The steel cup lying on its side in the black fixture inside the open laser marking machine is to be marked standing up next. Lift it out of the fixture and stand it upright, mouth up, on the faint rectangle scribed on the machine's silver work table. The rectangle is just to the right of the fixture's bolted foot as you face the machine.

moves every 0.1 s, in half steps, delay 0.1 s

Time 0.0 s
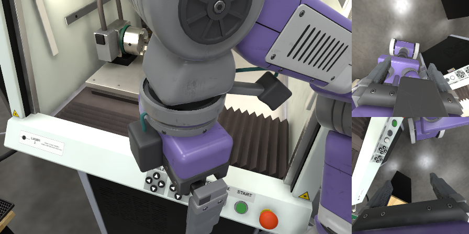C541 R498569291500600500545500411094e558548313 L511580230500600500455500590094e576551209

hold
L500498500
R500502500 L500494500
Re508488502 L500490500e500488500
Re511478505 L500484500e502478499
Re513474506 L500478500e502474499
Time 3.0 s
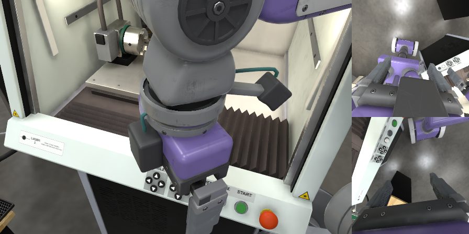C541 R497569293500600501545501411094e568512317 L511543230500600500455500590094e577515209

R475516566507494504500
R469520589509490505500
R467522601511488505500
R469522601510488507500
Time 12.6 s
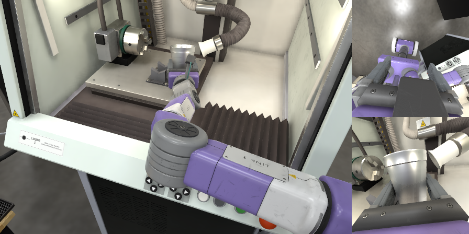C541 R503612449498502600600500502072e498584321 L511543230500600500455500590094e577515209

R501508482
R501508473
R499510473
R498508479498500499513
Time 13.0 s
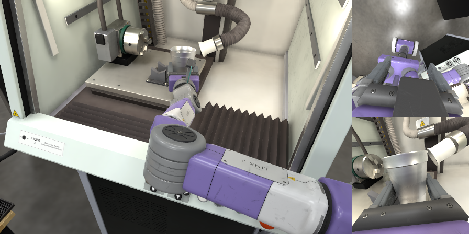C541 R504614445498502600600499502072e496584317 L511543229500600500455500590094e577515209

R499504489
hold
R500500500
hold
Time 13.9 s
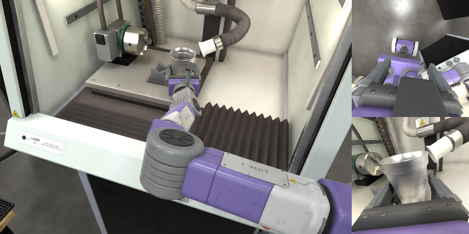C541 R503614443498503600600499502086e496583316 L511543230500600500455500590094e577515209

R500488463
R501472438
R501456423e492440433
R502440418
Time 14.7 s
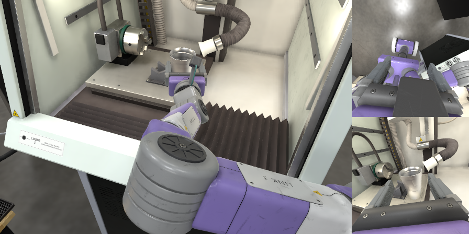C541 R504595417497503600600499503086e495563293 L511543230500600500455500590094e577515209

hold
hold
hold
hold
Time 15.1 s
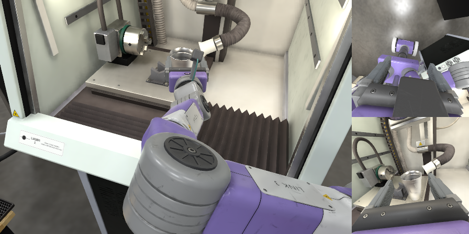C541 R504591415498503600600499502086e497559288 L511543230500600500455500590094e577515209

hold
hold
hold
hold
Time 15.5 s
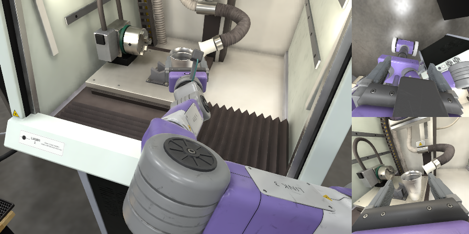C541 R504591415498503600600499502086e497559288 L511543230500600500455500590094e577515209

hold
hold
hold
hold
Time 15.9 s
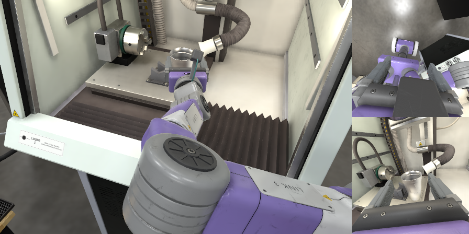C541 R504591415498503600600499502086e497559288 L511543230500600500455500590094e577515209

hold
hold
hold
hold
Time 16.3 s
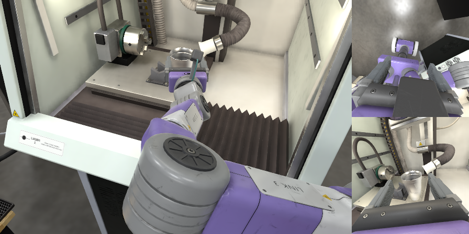C541 R504591415498503600600499502086e497559288 L511543230500600500455500590094e577515209

done
